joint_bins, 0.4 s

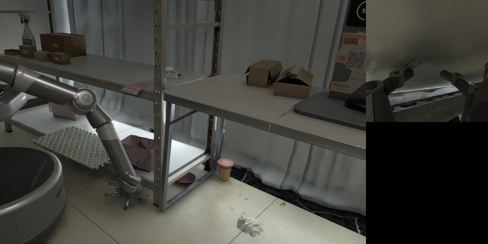R joints -14 109 -33 57 -51 -79 -24, 605 125 23, 3 66 -75, -94 27 20, 58, tips 0 -42 166, 30 125 157, 0 40 169, -30 125 157. Torso joints 327. Camera 613 -1237 957, 17 92 -36, 99 -16 3

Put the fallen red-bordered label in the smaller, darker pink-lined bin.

127 130 121 122 116 118 126 98 128 128 129 128 128 128 128 128 128 128 128 128 128
